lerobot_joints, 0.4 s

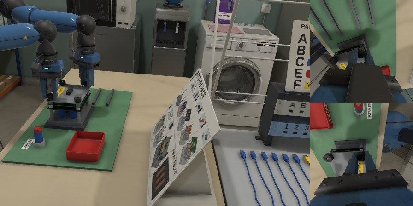R joints -21 10 88 0 -99 -76, 473 -64 934, 0 0 -100, -99 -13 0, 23. L joints -16 26 66 0 -92 77, 570 74 933, 0 0 -100, 87 -49 0, 24. Torso joints 830. Base. Camera 863 -1061 1414, -2 90 -43, 100 5 7
{"right_j1.pos": -21.1, "right_j2.pos": 10.4, "right_j3.pos": 88.4, "right_j4.pos": 0.0, "right_j5.pos": -98.9, "right_j6.pos": -76.5, "right_grip.pos": 25, "left_j1.pos": -16.1, "left_j2.pos": 26.0, "left_j3.pos": 65.6, "left_j4.pos": 0.1, "left_j5.pos": -91.7, "left_j6.pos": 76.9, "left_grip.pos": 25, "t1.pos": 830.4, "forward.pos": 0.0, "left.pos": 0.0, "turn_left.pos": 0.0}

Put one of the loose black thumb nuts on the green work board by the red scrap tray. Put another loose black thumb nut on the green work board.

{"right_j1.pos": -21.1, "right_j2.pos": 10.5, "right_j3.pos": 88.4, "right_j4.pos": 0.0, "right_j5.pos": -98.9, "right_j6.pos": -124.8, "right_grip.pos": 0, "left_j1.pos": -16.0, "left_j2.pos": 26.0, "left_j3.pos": 65.6, "left_j4.pos": 0.1, "left_j5.pos": -91.6, "left_j6.pos": 125.1, "left_grip.pos": 0, "t1.pos": 830.3, "forward.pos": 0.1, "left.pos": 0.0, "turn_left.pos": 0.0}
